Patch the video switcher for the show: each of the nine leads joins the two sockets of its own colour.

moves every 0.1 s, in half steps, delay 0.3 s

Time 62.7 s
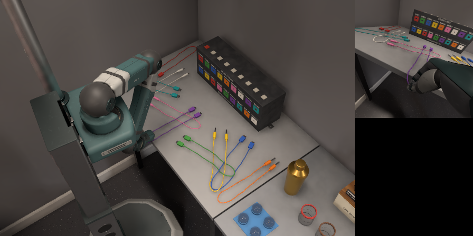C552 R436874510477591534582500557000t515542625i516555626m507543574e454763528

Rt501506498i501493498m500500499
Rt501513496i502487496m500500497
Ri502486495
Rm500500497
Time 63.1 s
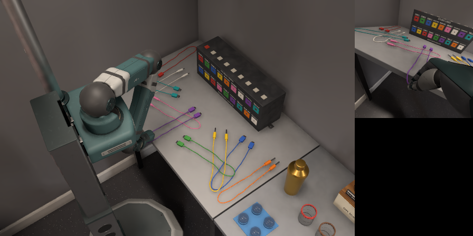C552 R436874510477591534582500557000t514543625i516554626m507543574e454763528

Rt502513496m500500497
Rm500500497
R502496500498500502500m500500497
R503482504487500506500m500500497
R507464507476502513500m500500497
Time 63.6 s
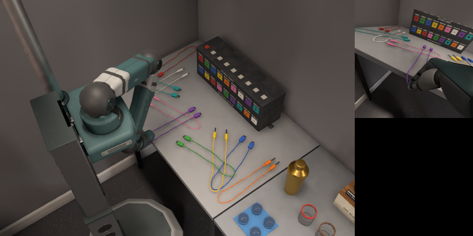C552 R436874510477591534582500557000t514543625i516552626m507543569e454763528

R513450510470504516500m500500497
R517442512465504518500m500500497
R520436517459500519500m500501498
R522436517455494520500
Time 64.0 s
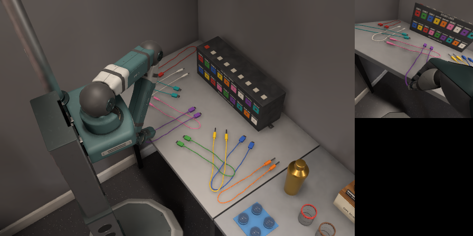C552 R437867511470593520583515554000t514543625i516552626m507543565e457746531

R515458510470494514500t501500499i500498500m500500502
R506482503m500499506
R502498500498500502500m500499507
R502500502t501506498i501494498
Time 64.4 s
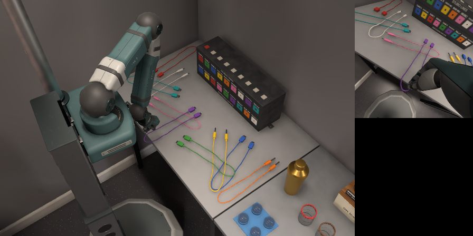C552 R440855513459591495579539548000t514542625i516552626m507544564e458715528

Ri501494498m500501502
R498502500502500498500m500501500
R495516495515500492500t501502499i500498500
R489532491528500485500t501495499i500505500m500500502
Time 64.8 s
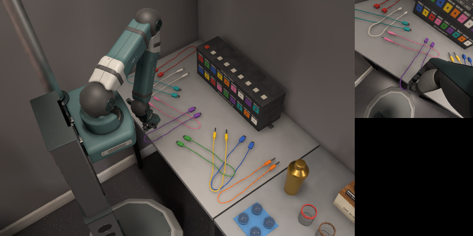C552 R440855513458591494578540548000t514541625i516552626m507543571e458714528

R484546486541502479500t501491499i499509500m500500504
R482554484547502478500t501491500i499509500
R482556484543502481500t500494500
R486554486532500486500
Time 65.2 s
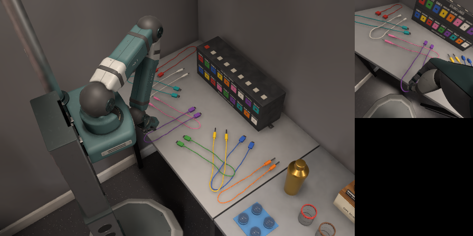C552 R439859512465593507581527553000t514539624i516554626m507544571e458724530

R493544491519500490500
R499530496t500505500i500494500
R500514498
Ri501494500
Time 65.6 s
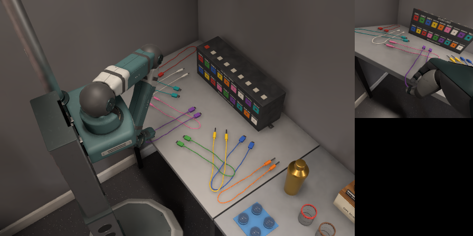C552 R436872510477592533583501556005t515532624i516562626m507544574e455760528

R500500500t500504500i501493499
Rt500504500
Rt500504500i501494499
Rt500505500i501494499
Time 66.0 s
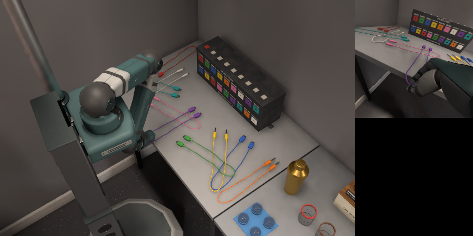C552 R436874510477591534583500556000t515537624i516555626m507544574e455763528

Rt500506500i501493498
Ri500497499
Rt500507498i501492498m500500499
Rt501509496i502489496m500500497
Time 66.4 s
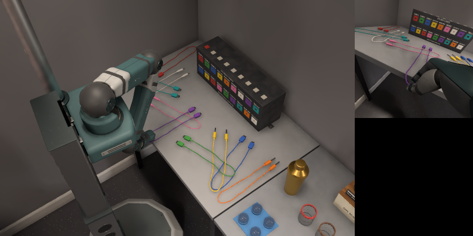C552 R436874510477591534583500556000t515538626i516554626m507544574e455763528

Ri502488496
Rm500500497
Rm500500497
Rm500500497
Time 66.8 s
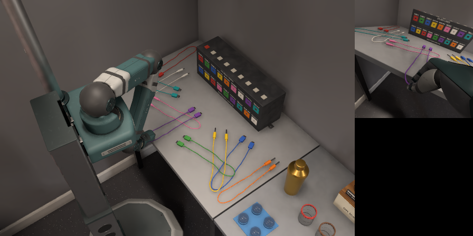C552 R436874510477591534583500556000t515539625i516553626m507544572e455763528

R500496500498500502500m500500497
R503482504487500506500m500500497
R507464507476502513500m500500497
R513450510470502516500m500500497
R517442512465502518500
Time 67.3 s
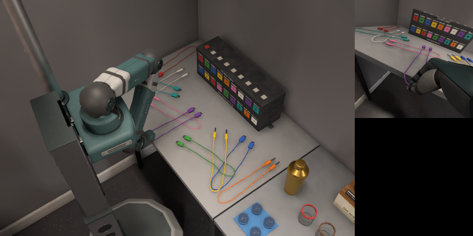C552 R436873510476592532583502556000t515539625i516553626m507544568e455758529

R520436517459500519500
R522428519453496522500
R526412517455494520500
R530396516461496519500
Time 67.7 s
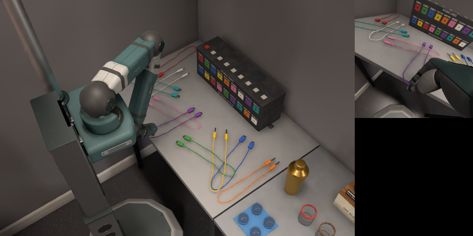C552 R439862512466593511582524551000t515539625i516553626m507544565e459728530

R539388511467506520500
R547384508469514520500
R552382507473518519500
R550382502480520514500
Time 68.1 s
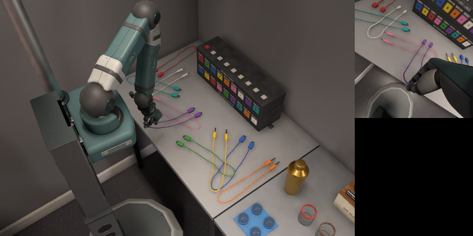C552 R444842514452586483576550542000t515539625i516553626m507544565e457692518

R551388495489526507500
R552394485496532503500
R555412465493534505500
R557430447489538511500
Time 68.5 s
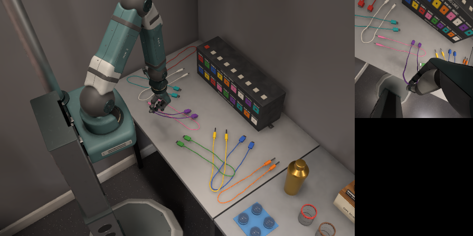C552 R454817515440577478574564522000t515539625i516553626m507544565e452670498

R559440437491542509500
R557444433496546503500
R554452422498550500500
R551462414498550500500
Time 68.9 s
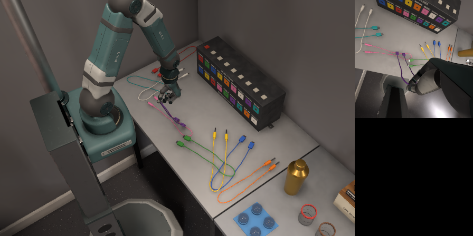C552 R466799506432573491573568498000t515539625i516553626m507544565e450660481

R551478404500550500500
R549492400500550500500
R540500410500544500500
R534500428498538498500
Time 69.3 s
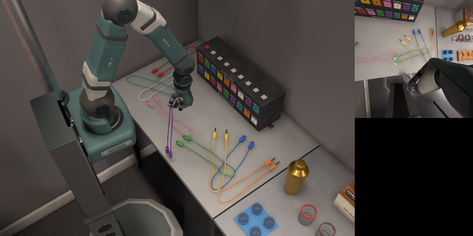C552 R478789489433573516567568471000t515539625i516553626m507544565e448656467

R528500441499536492500
R525500447500536486500
R520498452500530488500
R517498460499524494500
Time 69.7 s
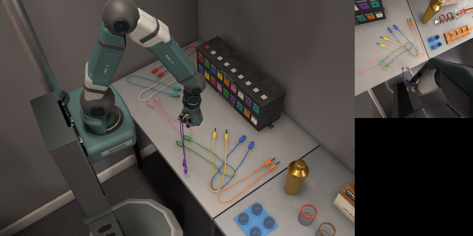C552 R485788471440573534556568453000t515539625i516553626m507544565e450656459

R511500477500514500500
hold
R502502502
R500500502500500498500
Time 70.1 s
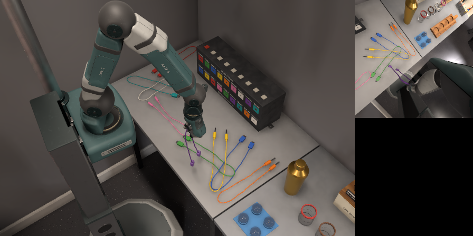C552 R491788460455577546548564440000t515539625i516553626m507544565e449656454

hold
R500500500500500500500
hold
hold
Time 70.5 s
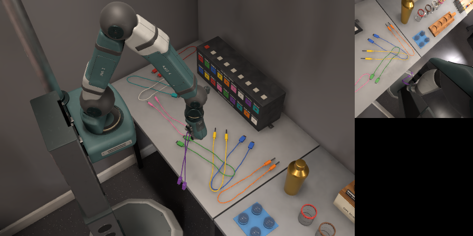C552 R491788460456577546547564439000t515539625i516553626m507544565e449656454

hold
hold
hold
hold
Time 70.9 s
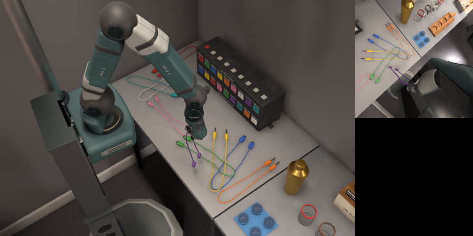C552 R491788460456577546547564439000t515539625i516553626m507544565e449656454

hold
hold
hold
hold
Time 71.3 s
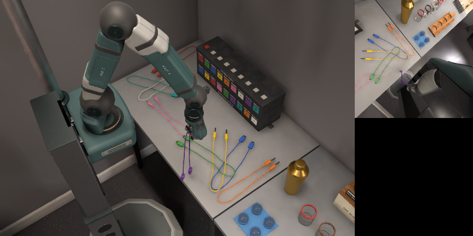C552 R491788460456577546547564439000t515539625i516553626m507544565e449656454

hold
hold
hold
hold
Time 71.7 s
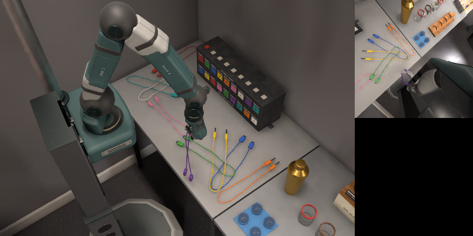C552 R491788460456577546547564439000t515539625i516553626m507544565e449656454

hold
hold
hold
hold
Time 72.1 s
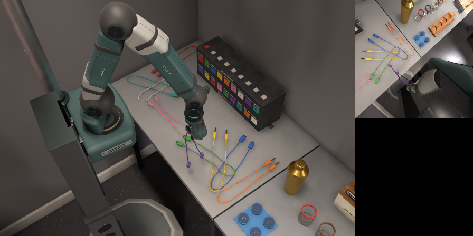C552 R491788460456577546547564439000t515539625i516553626m507544565e449656454

hold
hold
hold
hold
